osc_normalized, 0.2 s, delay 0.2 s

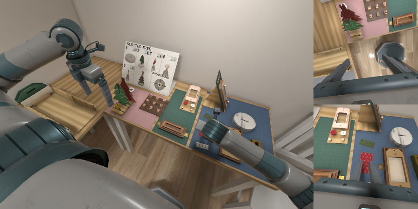R 563 -22 47, 56 0 -83, 0 -100 0, 24. L 325 461 262, 0 0 -100, 0 -100 0, 128. Base. Camera 120 42 669, 56 33 -76, 51 -86 0

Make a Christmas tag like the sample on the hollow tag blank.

[0.028, -0.005, -0.025, 0.000, 0.000, 0.000, 0.62, 0.000, 0.000, 0.000, 0.000, 0.000, 0.000, -1.00, 0.000, 0.000, 0.000]
